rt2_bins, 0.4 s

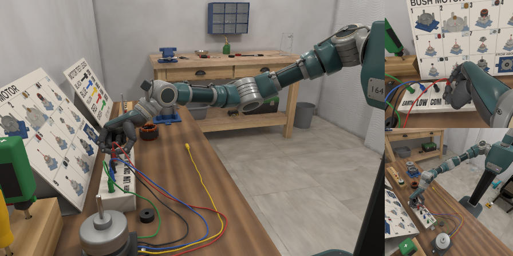R 779 -188 892, 29 58 -76, 91 -42 2, 1, tips 19 35 106, 18 58 107, 7 45 63, -10 43 56, -22 42 51. Base. Camera 773 449 1222, -29 -88 -38, -95 32 -1

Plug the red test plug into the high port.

0 128 128 130 128 128 128 255 128 126 130 128 129 130 128 128 128 128 128 128 128 128 128 128 128 128
